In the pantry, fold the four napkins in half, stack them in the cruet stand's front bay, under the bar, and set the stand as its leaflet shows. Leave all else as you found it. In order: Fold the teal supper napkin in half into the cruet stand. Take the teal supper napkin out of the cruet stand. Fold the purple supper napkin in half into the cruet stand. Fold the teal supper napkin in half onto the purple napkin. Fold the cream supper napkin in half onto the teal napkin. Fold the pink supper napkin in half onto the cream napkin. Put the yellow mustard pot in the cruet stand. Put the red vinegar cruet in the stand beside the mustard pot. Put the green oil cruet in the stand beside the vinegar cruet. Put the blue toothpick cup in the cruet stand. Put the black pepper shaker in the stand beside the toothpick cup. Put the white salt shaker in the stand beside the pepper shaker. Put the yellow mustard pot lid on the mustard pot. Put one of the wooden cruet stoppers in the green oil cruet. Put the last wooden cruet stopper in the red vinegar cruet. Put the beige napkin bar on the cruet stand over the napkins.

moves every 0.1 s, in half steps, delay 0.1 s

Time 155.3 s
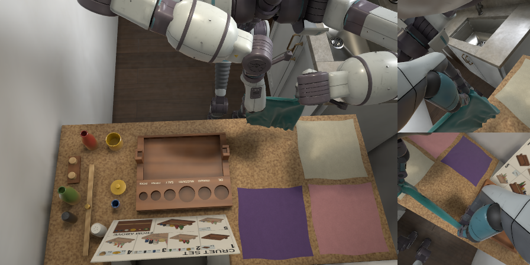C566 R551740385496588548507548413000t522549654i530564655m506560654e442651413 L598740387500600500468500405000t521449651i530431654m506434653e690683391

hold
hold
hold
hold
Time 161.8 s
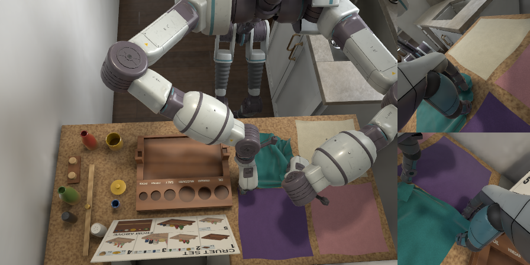C566 R553797330498597525508525404026t522535653i530582654m506581655e451691380 L599796331500600500467500405025t521465653i530419654m506419654e670714371

R500474500 L500474500
R500462500e492486510 L500462500e500476502
R500456500 L500456500
R498452500 L498454500
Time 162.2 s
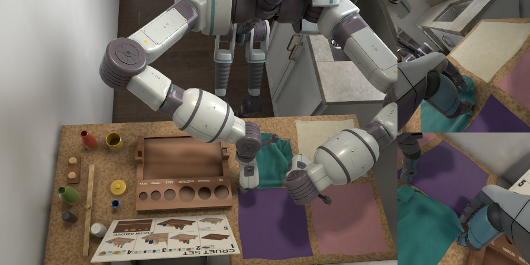C566 R553790330498597525508525404026t522535653i530582654m506581655e450687382 L599790331500600500467500405025t521465653i530419654m506419654e671710372

R500452500 L500454500e499462504
R500462500500500500500 L500460500e495456503
R500470500 L500468500e495456505
R500484500 L500484500
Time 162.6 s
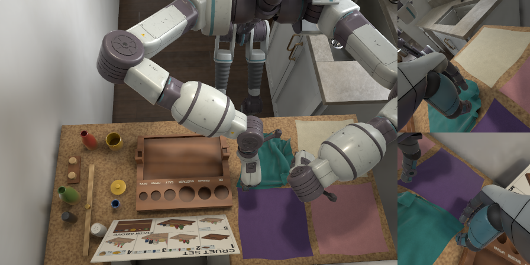C566 R553781330498597525507525403026t522535653i530582654m506581655e449683384 L599781331500600499467499405025t521465653i530419654m506419654e670703373

hold
hold
hold
hold
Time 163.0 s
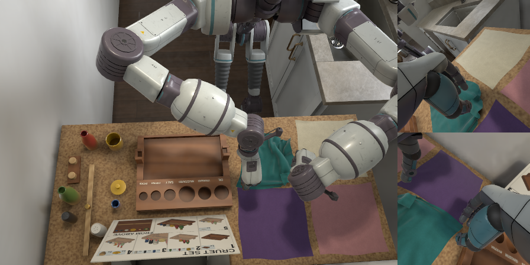C566 R553780330498597525507525403026t522535653i530582654m506581655e449683384 L599780331500600500467500405025t521465653i530419654m506419654e670702373

hold
R500498498 L500498500500496500500
R499498496498500500500 L502496500500492500500
R500498492 L504492499500486500500
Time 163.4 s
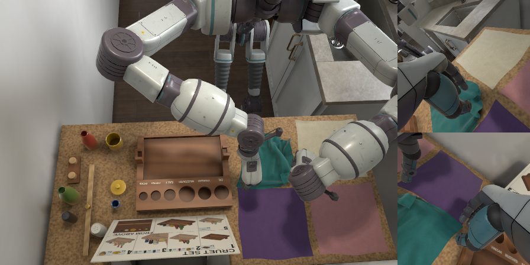C566 R553780329498597525507525403026t522535653i530582654m506581655e449682384 L599780331500600500469500405025t521465653i530419654m506419654e670702373

R499498490498500499500 L506490499500480502500
R500496485496500499500 L508486498500472502500e519496510
R499494482496500499500 L509484496500466500500e522490513
R499494480496500499500 L509482496500462500500
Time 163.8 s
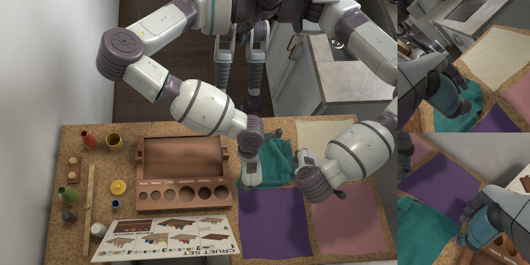C566 R553779327498597522507522403026t522535653i530582654m506581655e449683384 L600777331500600500485500401025t521465653i530419654m506419654e674701375

R499494480496500499500 L507482496500462502500
R501496481494500500500 L507484496500462502500
R501498479 L509486494502462500500e524498514
R499498480496500499500 L508488492500462502500e522492513
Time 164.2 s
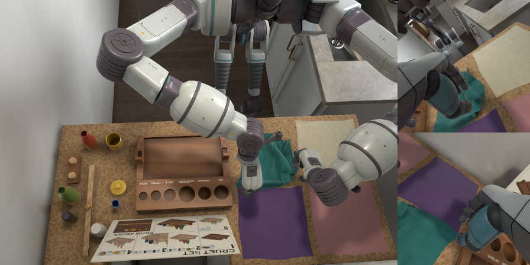C566 R553778322499598519508519402026t522535653i530582654m506581655e450683384 L602774330500600499513499401025t521465653i530419654m506419654e679700378

R499496480494500500500 L508488492500464502500
R498500482 L509490494500464500500
R499496480496500499500e501504498 L506486492500462500500
R499498480496500499500e497514497 L508488492500462502500
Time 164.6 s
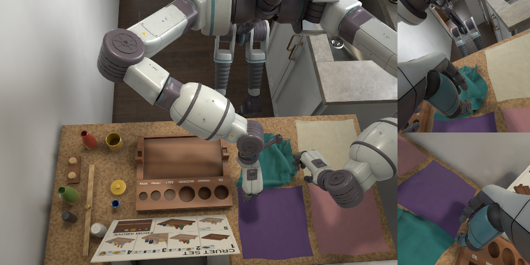C566 R552778318499599516508516402026t522535653i530582654m506581655e450683383 L604771328501600500539500408025t521465653i530419654m506419654e684699381

R501500479494500500500e498526492 L506490492500462502500
R499500480e498526492 L506492490499462502500
R499500480496500501500e495520495 L503492489499462502500
R499500482496500499500e499514496 L506494490500464502500
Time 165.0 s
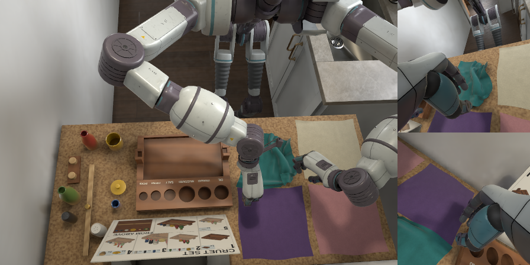C566 R552777314499599513508513401026t522535653i530582654m506581655e449688382 L605769326500600500563500423025t521465653i530419654m506419654e690699385

R501500481496502499500e501510496 L506494490500464500500
R501500479496502501500 L504496491500462500500
R501500479496500501500 L503492489499462502500e527490524
R501504481496500499500 L504498491500464502500
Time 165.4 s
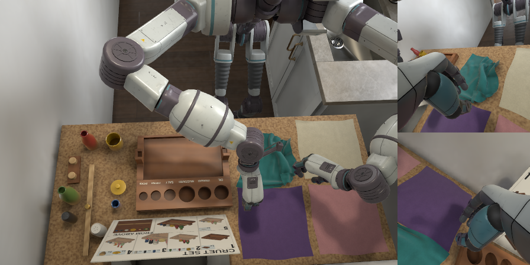C566 R553777309499599510507510401026t522535653i530582654m506581655e450689381 L605768324500600500582500443025t521465653i530419654m506419654e695697389

R501502479496502499500 L503496489500464500500
R501502479496502499500 L501498489498462500500
R499504480496502501500 L501498487499462502500e522492521
R499504482496502501500 L501500489499462502500e520488522
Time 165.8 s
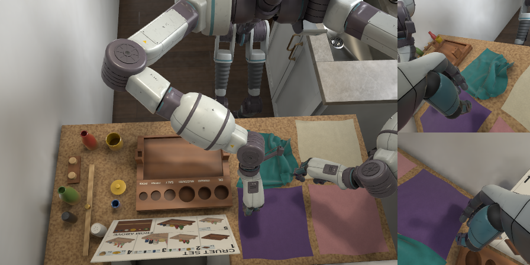C566 R553778305500600508506508401026t522535653i530582654m506581655e451690380 L606768322501600500594499467025t521465653i530419654m506419654e700696394

R501502479496502499500 L499500488498462500500e518484522
R501506481496502499500 L501504487500462500500e518490520
R501502479 L500500484500464500500e513486517
R501506481496500501500 L499504486500464502500e510484516
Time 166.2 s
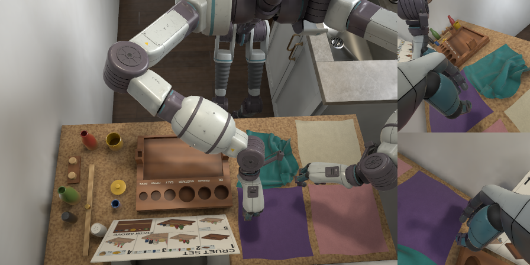C566 R553779301500600505505505400026t522535653i530582654m506581655e453690379 L606767319500600500600500494025t521465653i530419654m506419654e702693397

R501506479496502499500 L498504484498462500500
R501504479496502499500 L499502482498462500500
R499506482496502501500 L499504482498464500500
R499508482496502501500 L499506482498464500500
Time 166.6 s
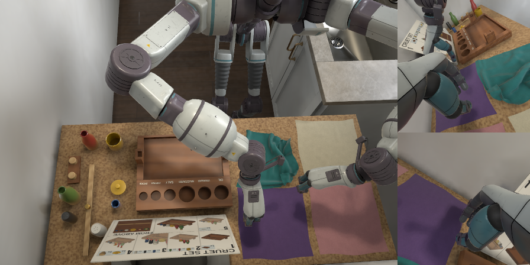C566 R553780296500600503504503400026t522535653i530582654m506581655e455691377 L606768315500600500598500521025t521465653i530419654m506419654e703689400

R501508481496502499500 L497506480498462500500
R499510482 L499506480498462500500e497482505
R500510484 L497506480500462500500e498494500
R500514485498502500500 L497508478500462500500e498494500
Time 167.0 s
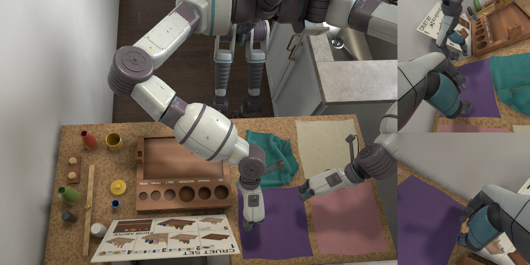C566 R553782292500600501503501400026t522535653i530582654m506581655e456693376 L605770311500600500588500547025t521465653i530419654m506419654e703686401

R501518489 L498510478498464500500e493490498
R500520492 L498510478498464500500e491488496
R500520494 L497512478498462499500e488490493
R499520494 L496512476500462498500e487492491
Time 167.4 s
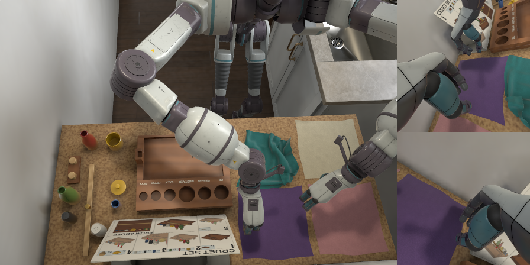C566 R553785290500600500502500400026t522535653i530582654m506581655e457695375 L605772306500600500572500569025t521465653i530419654m506419654e701684400

R499520494 L496512476500462498500e489500488
R499518494e499518496 L498512476498462500500e488508485
R501522498e497522497 L498516476498464499500e487516481
R500522498e499522496 L498518476500464498500e489522480
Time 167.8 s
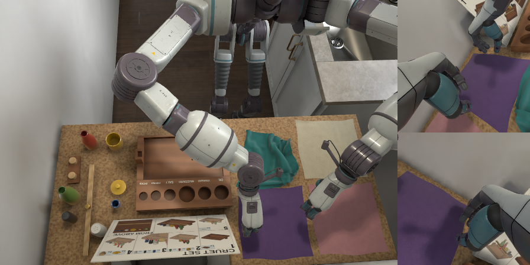C566 R553789289500600500502500400026t522535653i530582654m506581655e458698374 L604774301499600500551500586025t521465653i530419654m506419654e699685397

R500520498e499516496 L498518476500462498500
R500522498e499518496 L498526476500462500500e488504486
R500522498e499518496 L498536476498462499500e488502486
R500520498e500516498 L500560475500464498500e466518465
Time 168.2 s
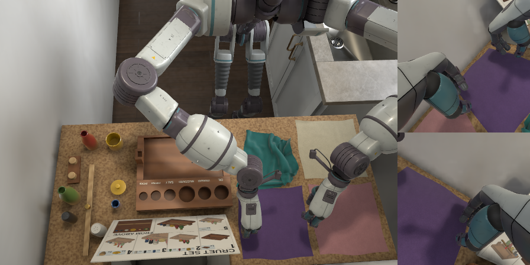C566 R553794289500600500502500400026t522535653i530582654m506581655e458702373 L604778296499600500526500597025t521465653i530419654m506419654e694688392

R500522500e498516499 L500584477501466498500
R501518498e500514498 L499582480500472498500
R501514498e500514498 L498568484500478498500
R502506500 L499544490498486499500
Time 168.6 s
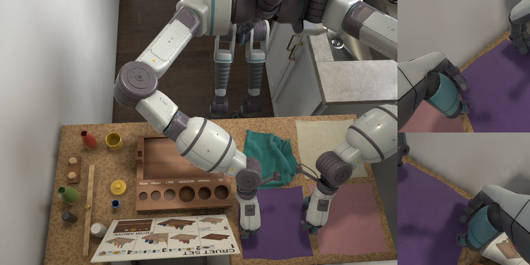C566 R553798288500600500502500400026t522535653i530582654m506581655e458705372 L604794292500600501504499600025t521465653i530419654m506419654e688694385

R499508502 L501532496498490499500
L502516500
hold
hold
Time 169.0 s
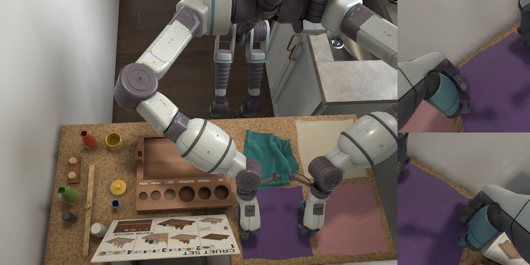C566 R553799288500600500502500400026t522535653i530582654m506581655e458706372 L604799290500600500497500600025t521465653i530419654m506419654e686697383

L500500500
L500502500
R500508502 L500506500
R500514502498500499500 L500514502
R500516500 L500516502
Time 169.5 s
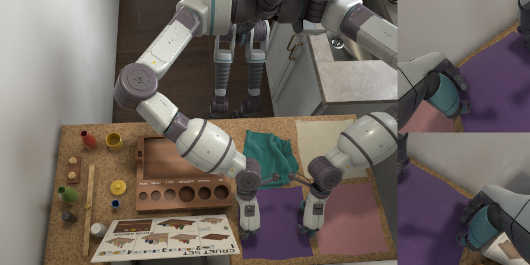C566 R553800289500600500502500400026t522535653i530582654m506581655e458707372 L604800291500600500497500600025t521465653i530419654m506419654e686698383

R500510498498500500500 L500512502
R500508500 L500508500
L500508500
L500508498
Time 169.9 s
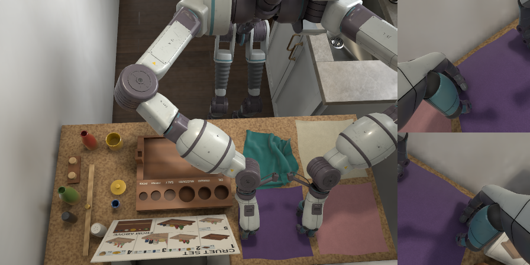C566 R553801289500600498502498400026t522535653i530582654m506581654e458707372 L604802291500600499497501600025t521465653i530419654m506419654e686699382

R500506498t500500501
L500508498t500501501
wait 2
Rt499499500
Lt501501500
L500508498500500500500
Lt501502500
hold
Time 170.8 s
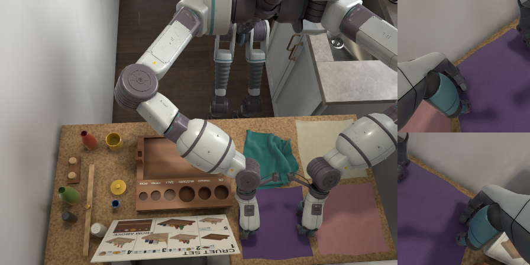C566 R553801289500600499502499400026t521535653i530582654m506581655e458707372 L604802291500600500498500600025t521465653i530419654m506419654e686699382

hold
L500506498502500500500
R500506498t499499500 L500506498504500499500
Lt502502501
R500506498500500500500 L500506500i500499501m500499500
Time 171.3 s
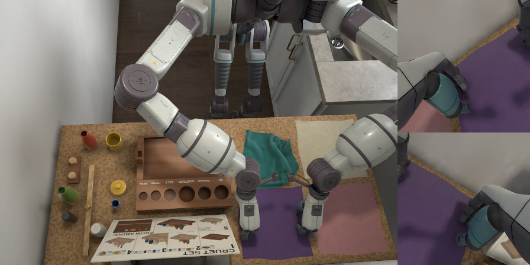C566 R553801289500600499502499400026t521535653i530582654m506581655e458707372 L604802291500600502498498600026t521466653i530419654m506419654e686699382

hold
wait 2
Rt500501500i500499500m500498500 Lt500497500i500502500m500502500
Rt500505500i500496500m500495500 Lt499494500i500505500m500505500
Ri500496500 Lt499493499
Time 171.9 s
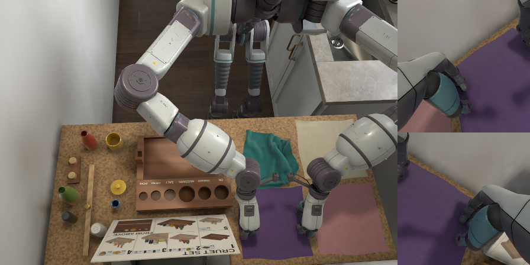C566 R553801289500600499502499400026t521535653i530581654m506580655e458707372 L604802291500600501497499600025t522466654i530420655m506419654e686699382

Rt500505500i500495500m500495500 Lt499494499i500506499m500505500
Rt500503500i500498500m500499500 Lt500495499i500505499m500501500
Rt501509498i500496499m500498499 Lt501490498i500509498m500502499
Rt501516495i500492497m500495498 Lt502485495i500512496m500504498
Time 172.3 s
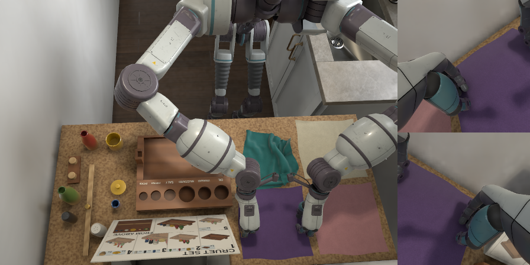C566 R553801289500600499502499400019t521536654i530576654m506576655e458707372 L604802291500600501497499600014t521458653i530422655m506424654e686699382

Rt502521494i500490497m500494498 Lt501486495i500512496m500505498
R500504498500500500500 Lt501492497i500507498
R500500500t501507498 L500500500500500500500t500498500i500503500m500501500
Rt500505498i500497499m500498499
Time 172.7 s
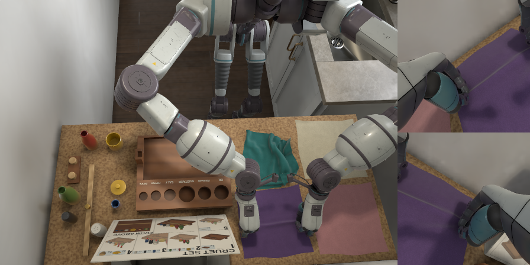C566 R553802288500600499502499400000t523553649i530568652m506570653e458707372 L604803291500600501497499600000t523447649i530431652m506429652e686699382

Ri500496499m500498500 Lt500497499i500504499m500501500
Rm500498500 Lt500496499
Rt501505499 Li500505499m500502500
Rt501504499 Lt499511503i500494502m500496502
R500498500t500501500i500499499m500502500 L500500500t499514503i500492502m500494502
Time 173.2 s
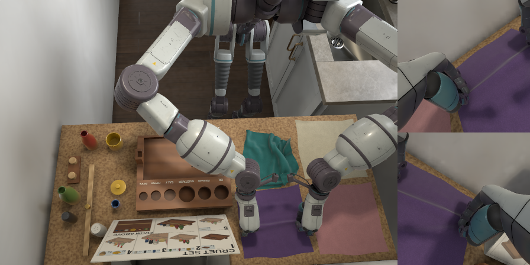C566 R553801288500600499502499400000t522554650i530568653m506568652e458707372 L604802291500600501497499600000t522448651i530432653m506429653e686699382

R500492500t500487503i500511502m500513503 L500494500t499516503i500487502m500491502
R500490500t499469504i500523502m500521502 L500490498t500513501i500483501m500490501
R500490500t499464503i500529502m500524501 L500490498t500512500i500485500m500489500
R500492500m500518500 L500492500t500511500i500489500m500489500
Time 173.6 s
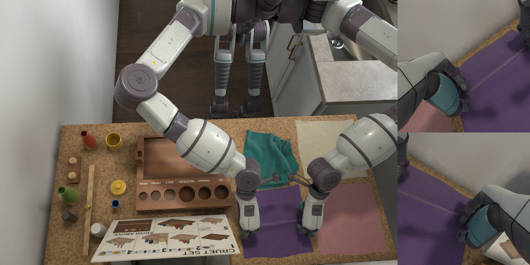C566 R553800288500600499502499400040t521528654i530590655m506587654e458706372 L604801291500600501497499600030t521467653i530414655m506417655e686699382

Ri500511500m500513500 Lt500511500i500492500m500489500
Lt500512500i500492500m500489500
Ri500501500 Lt500511500i500491500m500490500
hold
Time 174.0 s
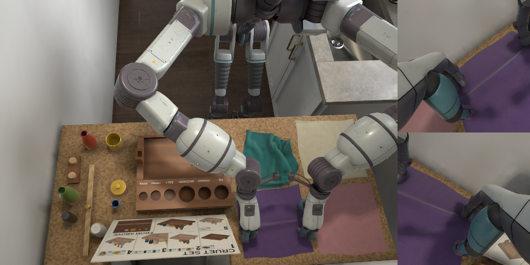C566 R553799288500600499502499400064t521516653i530600655m506600654e458705372 L604800291500600501497499600057t521480653i530403655m506403655e686698383

hold
hold
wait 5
R501502498500498500500 L500500502500498500500
R503502497500496500500 L501500506500496500500
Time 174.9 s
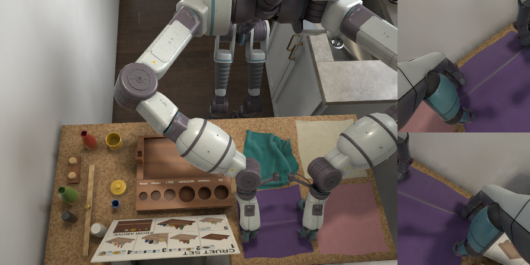C566 R553799288500600499503499400065t521515653i530600655m506600654e458706372 L604800291500600501497499600063t521484653i530400655m506400655e686698383

R505502495500490500500 L501502510500492500500
R506502492500488500500 L501502512498488500500
R504502491502490500500e496508501 L501502512498488500500
R503502495502492500500 L502502508
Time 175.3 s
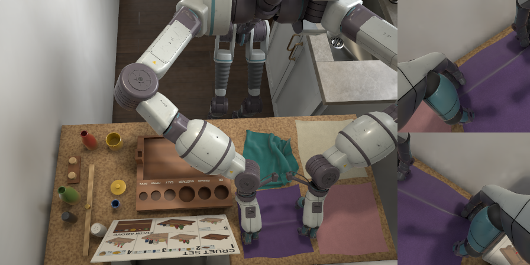C566 R555799287500600500510500400065t521515653i530600655m506600654e458706372 L604800293500600500490500599063t521484653i530400655m506400655e687699383

hold
hold
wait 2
R500506500 L500506500
R500512500 L500512500
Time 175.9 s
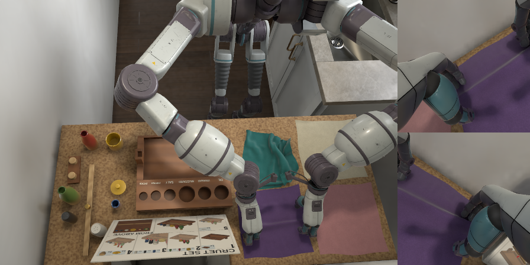C566 R555800287500600500512500401065t521515653i530600655m506600654e458707372 L604801294500600500489500599063t521484653i530400655m506400655e687699383

R500514500 L500514500
R500510500 L500510500500498500500
R500508500 L500510500m500499500
L500508500502500500500m500499500
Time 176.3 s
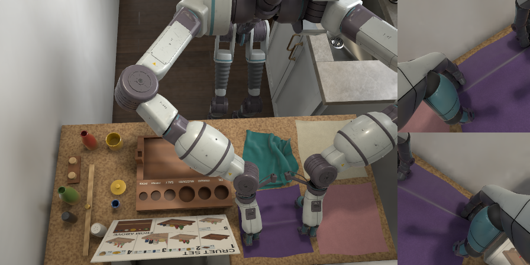C566 R555801287500600500512500401065t521515653i530600655m506601654e458708372 L604802294500600500488500599063t521484653i530400655m506400654e687700382

L500510500
Rm500499501 Lm500499500
Lt501500500
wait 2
R500510500
R500510500500500500500
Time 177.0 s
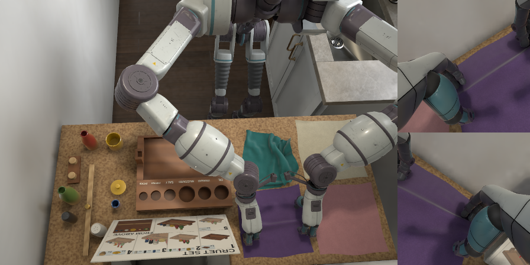C566 R555801287500600499512499401064t521515653i530600655m506600654e458708372 L604802294500600500488500599063t521484653i530400655m506400654e687700382

L500510500500500500500m500499501
hold
Lt502501501
hold
R498508500
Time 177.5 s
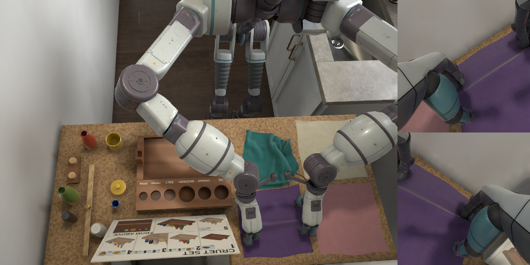C566 R555801287500600498512498401064t521515653i530600655m506600655e458708372 L604802294500600500488500599063t521484653i530400655m506400655e687700382

hold
Rt501500500 Lm500498500
Rm499499500
Lt502502500
hold
R500510498 L500510500502500500500
R500510498500502500500 Lt503502500
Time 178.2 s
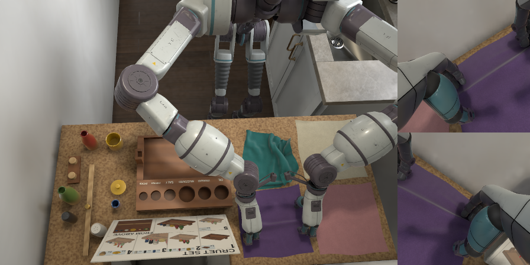C566 R555801287500600498512498401064t521516653i530600655m506600654e458708372 L604802294500600500489500599063t521484654i530400655m506400654e686700382

Lt501501500
R498508500 Lt499500500
Lt498499500
hold
Li500501500
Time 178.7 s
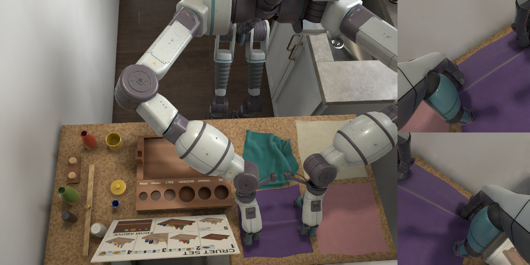C566 R555801287500600498512498401064t521516653i530600655m505600655e458708372 L604802294500600500488500599064t521484653i530400655m506399654e686700382

Rm500500501 Lt498499499
Lt498498499
Lm500499501
Lt500500501i501501499
R500510498t501501501 Lt501501501
Rt500503500i500497500m500497500 Lt501498500i500502500m500502500
Rt500506500i500494500m500494500 Lt501494500i500505501m500506500
Rt500510500i500491500m500490500 Lt501491500i499508501m500509500
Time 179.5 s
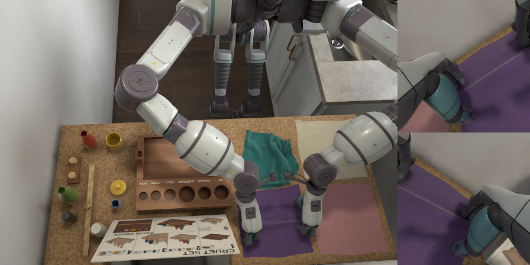C566 R555801287500600498511498401063t521516653i530598655m506600655e458708372 L604802294500600500489500599062t521483653i530401654m506400654e686700382

Rt500512500i500490500m500499500 L500512500t500488500i500510500m500504500
R498508499t500512500i500489500 L500512500t500489500i500509500m500497500
Rt500512500i500495500 Lt500500499i500502500m500501500
Rt500513500i500496500 L501512498500500500500t501495499i500505499m500507500
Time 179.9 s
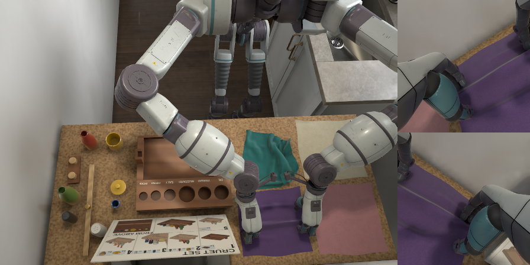C566 R555801287500600499511499401050t521521654i530586655m506597655e458707372 L604802294500600500488500599049t521474654i530407655m506403655e686700382

Rt500505498i500497499m500496499 Lt501490498i500509498m500510499
Rt501512498i500492499m500492499 Lt501487498i500510498m500508499
Rt501516497i500489498m500491499 L501512498502500500500t501486498i500507499m500505499
R501508496 Lt501488498i500505499m500504499
